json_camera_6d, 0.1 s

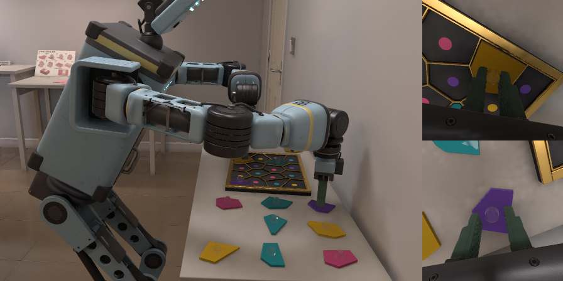R 290 153 1049, -2 96 29, 28 -27 92, 30. L 112 48 1353, -2 96 29, -18 -29 94, 16. Base. Camera 472, 2 -96 -29
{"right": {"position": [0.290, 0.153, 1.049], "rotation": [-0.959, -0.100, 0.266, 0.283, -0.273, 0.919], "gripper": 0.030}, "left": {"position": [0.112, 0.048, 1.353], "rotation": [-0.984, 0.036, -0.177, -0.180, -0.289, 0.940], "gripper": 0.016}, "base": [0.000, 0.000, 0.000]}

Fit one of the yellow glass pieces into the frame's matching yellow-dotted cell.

{"right": {"position": [0.290, 0.157, 1.051], "rotation": [-0.959, -0.098, 0.266, 0.283, -0.274, 0.919], "gripper": 0.030}, "left": {"position": [0.112, 0.052, 1.354], "rotation": [-0.984, 0.036, -0.176, -0.179, -0.289, 0.940], "gripper": 0.000}, "base": [0.000, 0.000, 0.000]}
